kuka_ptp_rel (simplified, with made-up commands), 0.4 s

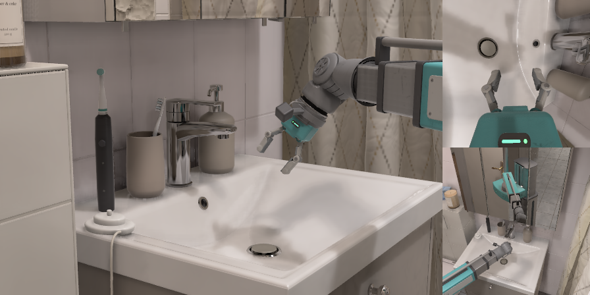R joints 64 76 50 30 -71 52, 429 -562 73, 57 -9 -81, 69 -49 54, 53. Torso joints 660. Camera 483 694 353, 4 -98 -20, -100 -4 0

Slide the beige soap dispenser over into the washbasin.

PTP_REL {A1 4.24, A2 19.6, A3 20.2, A4 10.00, A5 6.00, A6 22.34}
